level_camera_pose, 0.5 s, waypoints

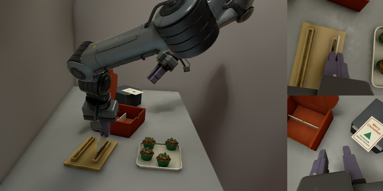R 57 316 1235, -61 77 -18, -28 1 96, 30. L -95 396 851, 10 89 44, 98 -2 -17, 2. Base. Camera 475, 2 30 95, 100 -6 0
R514579559439577482472501596030 L476599463510589544598498483002 B500500500

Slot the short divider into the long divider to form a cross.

R515579557439576477473508596030 L487585473519567572593464509000
